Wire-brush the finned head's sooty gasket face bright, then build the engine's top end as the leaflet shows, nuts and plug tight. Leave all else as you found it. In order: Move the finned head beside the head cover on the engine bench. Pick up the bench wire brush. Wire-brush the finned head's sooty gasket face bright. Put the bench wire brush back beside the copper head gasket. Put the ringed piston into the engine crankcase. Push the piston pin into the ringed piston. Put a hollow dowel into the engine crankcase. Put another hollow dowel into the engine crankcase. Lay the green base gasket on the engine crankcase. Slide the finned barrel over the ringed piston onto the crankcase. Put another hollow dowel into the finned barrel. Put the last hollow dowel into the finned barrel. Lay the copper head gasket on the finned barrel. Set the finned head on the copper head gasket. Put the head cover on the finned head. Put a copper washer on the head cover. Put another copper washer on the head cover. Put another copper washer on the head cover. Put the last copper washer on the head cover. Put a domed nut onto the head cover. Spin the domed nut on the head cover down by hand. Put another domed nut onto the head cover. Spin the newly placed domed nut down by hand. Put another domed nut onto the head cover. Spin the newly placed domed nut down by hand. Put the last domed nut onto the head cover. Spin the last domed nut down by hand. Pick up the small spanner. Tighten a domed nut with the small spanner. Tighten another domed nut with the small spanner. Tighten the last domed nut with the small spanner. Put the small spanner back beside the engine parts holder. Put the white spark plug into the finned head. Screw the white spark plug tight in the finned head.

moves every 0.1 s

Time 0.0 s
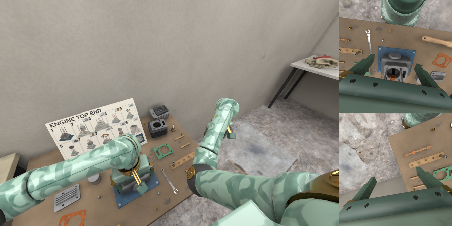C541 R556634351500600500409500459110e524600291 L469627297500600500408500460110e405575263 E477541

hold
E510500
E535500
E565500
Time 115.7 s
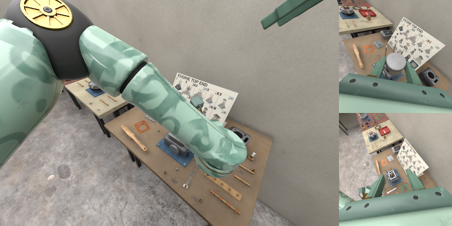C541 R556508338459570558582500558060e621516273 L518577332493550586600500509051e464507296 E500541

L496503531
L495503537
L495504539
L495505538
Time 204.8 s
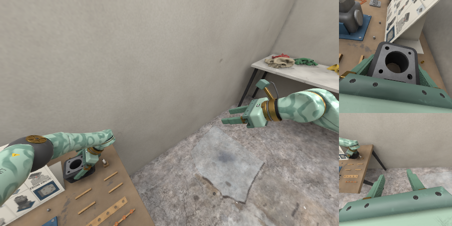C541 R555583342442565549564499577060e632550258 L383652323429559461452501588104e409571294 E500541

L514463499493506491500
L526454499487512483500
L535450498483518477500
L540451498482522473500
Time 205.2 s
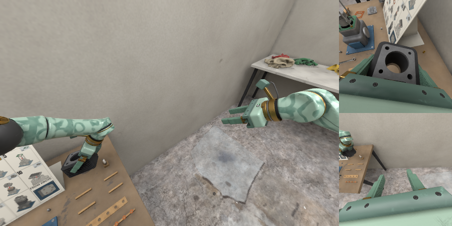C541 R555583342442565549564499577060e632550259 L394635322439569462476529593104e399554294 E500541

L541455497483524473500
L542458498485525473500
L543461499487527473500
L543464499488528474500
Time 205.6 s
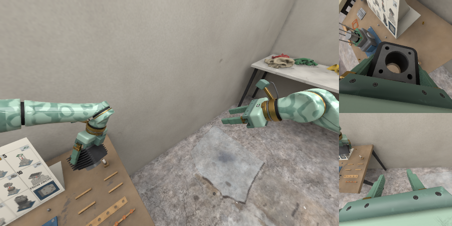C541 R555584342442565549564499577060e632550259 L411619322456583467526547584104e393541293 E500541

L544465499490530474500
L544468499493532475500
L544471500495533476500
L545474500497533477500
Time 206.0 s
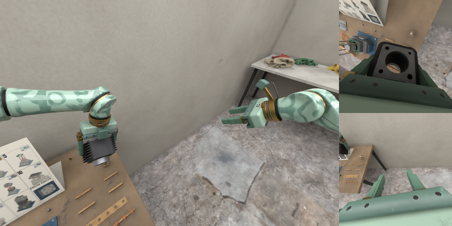C541 R555584342442565549564499577060e632550259 L429608322473593475575536556104e391534291 E500541

L546476501498534477500
L545479501500534478500
L545480501502535478500
L545481500503535479500
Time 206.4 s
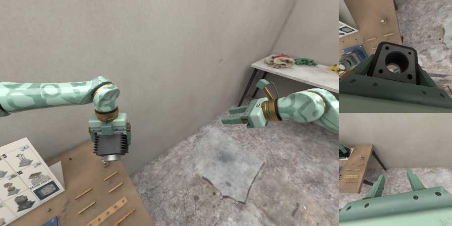C541 R555584342442565549564499577060e632550259 L448601322494599485599507511104e391533291 E500541

L546481500504536480500
L546481500505536480500
L546480500506535480500
L546480499507535480500
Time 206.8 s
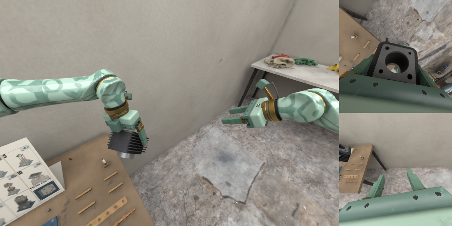C541 R555584342442565549564499577060e632550259 L466595322516598490590481461104e393534293 E500541

L546479499508535480500
L546478498508535479500
L545477498509534478500
L544476498511533478500
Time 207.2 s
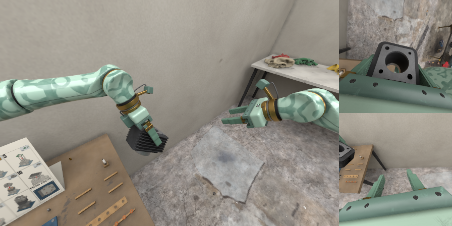C541 R555584342442565549564499577060e632550259 L485588322540591488551467421104e397537296 E500541

L545475498512532477500
L545473498513531476500
L544473497513530475500
L544471497515529474500
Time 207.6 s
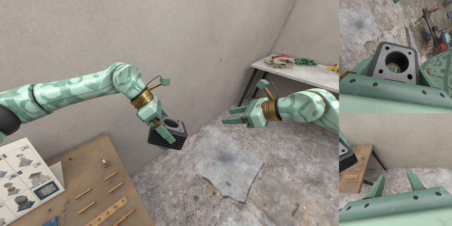C541 R555584342442565549564499577060e632550259 L503579321562576480500475403104e403543299 E500541

L542471497515526474500
L535473497513521478500
L527478497510515482500
L516484498507509488500
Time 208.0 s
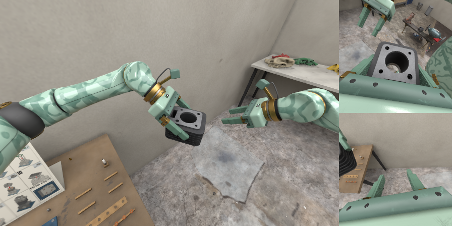C541 R555584342442565549564499577060e632550259 L516571320574562473470494405104e411549302 E500541

L508490499504505493500
L503492500502502496500
hold
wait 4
L500497498
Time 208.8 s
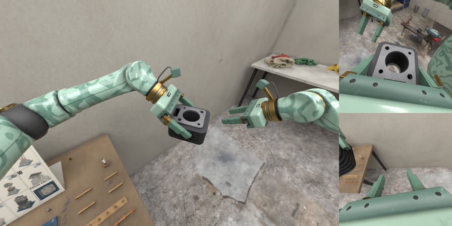C541 R555584342442565549564499577060e632550259 L518569320577558472466500406104e412551302 E500541

hold
hold
hold
B500500501
B499503508
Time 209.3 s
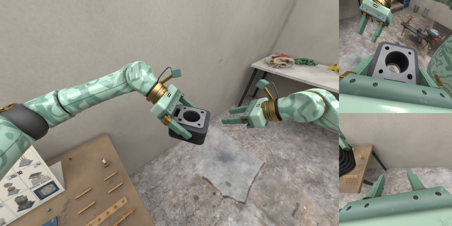C541 R555584342442565549564499577060e632550259 L518569320577558472466500406104e412551302 E500541

B496508521
B493515536
B491520550
B489524561
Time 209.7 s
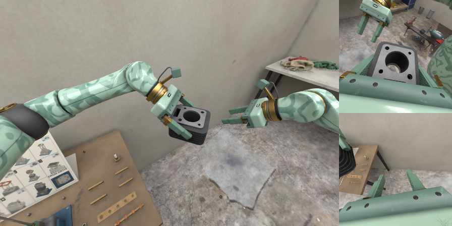C541 R554584342442565549564499577060e629550261 L518569320577558472466500406104e409551300 E500541

B486527569
B485528573
B485528574
B486528572
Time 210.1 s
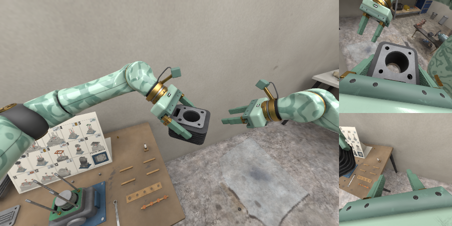C541 R555584342442565549564499577060e629550262 L518569320577558472466500406104e409551299 E500541

B487526567
B490522557
B492517545
B494512531
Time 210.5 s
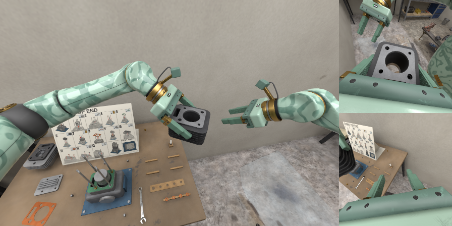C541 R555583342442566549564499577060e632550259 L518569320577558472466500406104e413551302 E500541

B497506516
B500504509
L501497500 B501507515
B501513530
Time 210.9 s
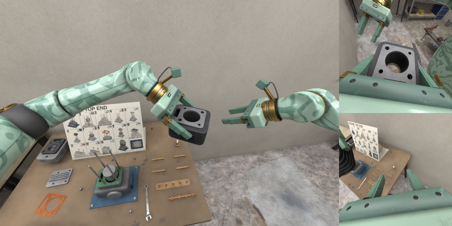C541 R554584342442565549564499577060e631550259 L518569320577558472466500406104e411551302 E500541

B501519545
B501524558
B501528567
B500530573
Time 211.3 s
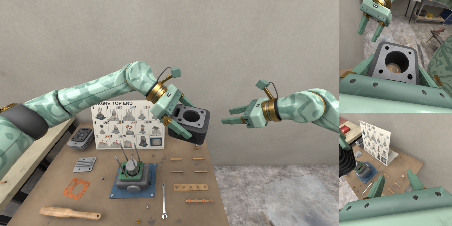C541 R554584342442565549564499577060e632550259 L518569320577558472466500406104e412551302 E500541

B500531574
B501530573
B501528568
B501525562
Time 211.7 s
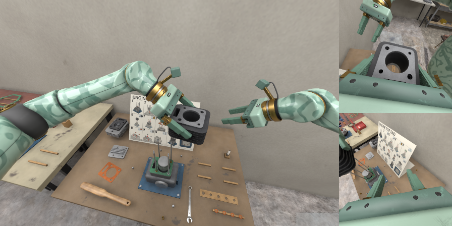C541 R555583342442565549564499577060e630550262 L518569320577558472466500406104e409551300 E500541

B501521551
B501516538
B500510523
hold
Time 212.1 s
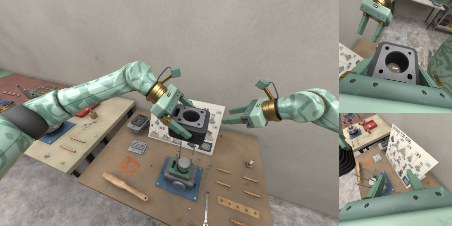C541 R555584342442566549564499577060e633550259 L518569320577557472466500406104e413551302 E500541

hold
hold
hold
hold
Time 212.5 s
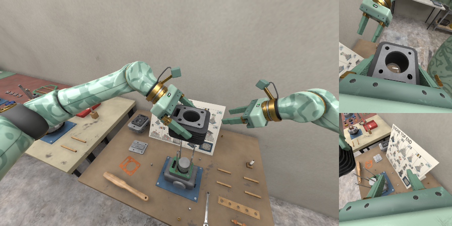C541 R554584342442565549564499577060e631550259 L518569320577558472466500406104e412551302 E500541

hold
hold
L503504498500501500500
L505513498500502500500
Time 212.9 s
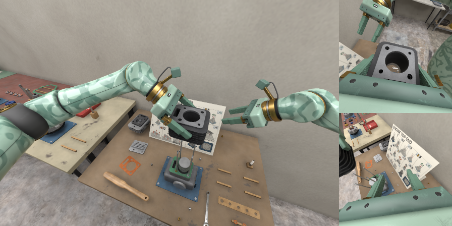C541 R555584342442565549564499577060e632550259 L519570320577558472466500406104e413551302 E500541

L507522497
L508524497499502499500
L506518497
L503509498500501500500
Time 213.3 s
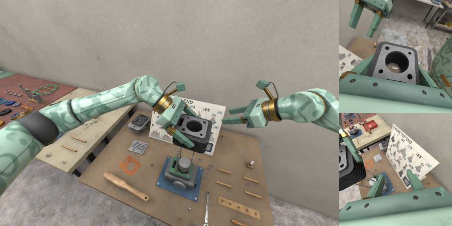C541 R555584342442565549564499577060e632550259 L522580319576557469463499407104e416557302 E500541

L500501499
L499498499
hold
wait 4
L496498498500499499500
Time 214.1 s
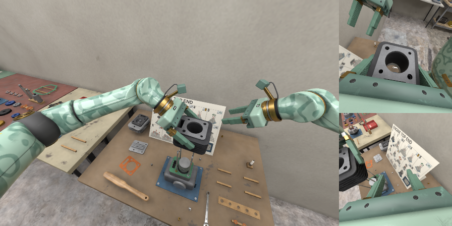C541 R555584342442565549564499577060e632550259 L522581319576558469463499407104e417557302 E500541

L493500497
L490502496500498499500
L490504497500497499500
L493507498
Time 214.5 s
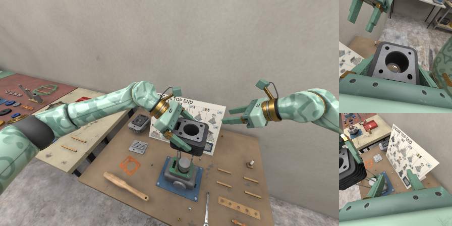C541 R555584342442565549564499577060e632550259 L519583318577557472466500406104e412559300 E500541

L496509498
L499508499
L499506499
L499503499
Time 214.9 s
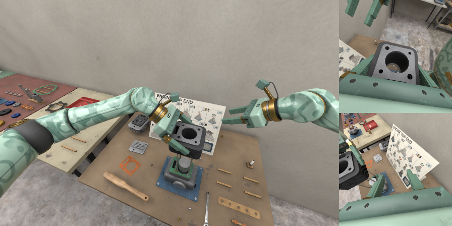C541 R555584342442565549564499577060e632550259 L518588318577557472466500406104e412561299 E500541

hold
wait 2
L500497499
L499498499
L499500499
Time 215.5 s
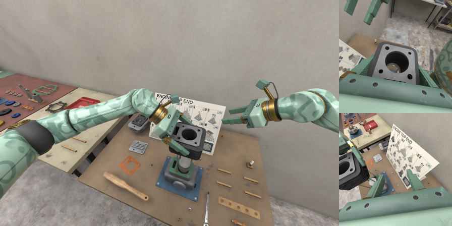C541 R555584342442565549564499577060e632550259 L519589318577557472466500406104e412561299 E500541

L499501499
L499501499
L499500499
L499500499
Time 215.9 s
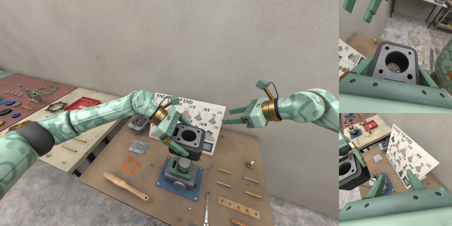C541 R555584342442565549564499577060e632550259 L518590318577557472466500406104e412562299 E500541

L499501499
L499501499
L499501499
hold
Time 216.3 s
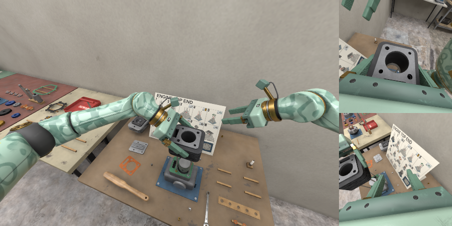C541 R555584342442565549564499577060e632550259 L518592318577557472466500406104e412563299 E500541

hold
hold
L500503499
L499509499
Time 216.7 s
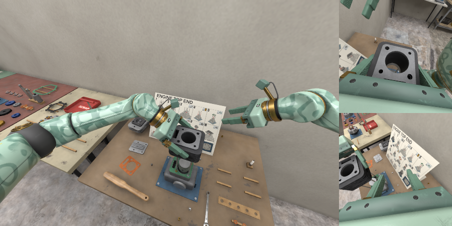C541 R555584342442565549564499577060e632550259 L519594318577557472466500406104e412564299 E500541

L499515498
L499518499
L499521499
L499521499
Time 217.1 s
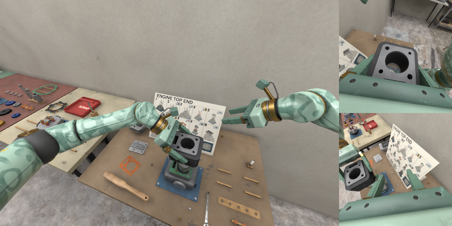C541 R555584342442565549564499577060e632550259 L519603318577557472466500406104e413568297 E500541

L499520499
L499519499
L499515499
L499510499
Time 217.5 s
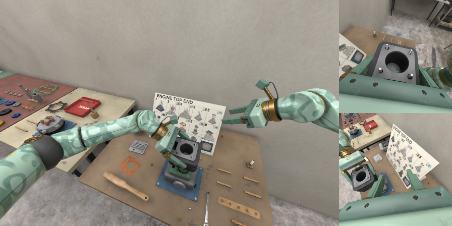C541 R555584342442565549564499577060e632550259 L519612318577557472466500406104e414572295 E500541

L499505499
L499502499
hold
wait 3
L499498499
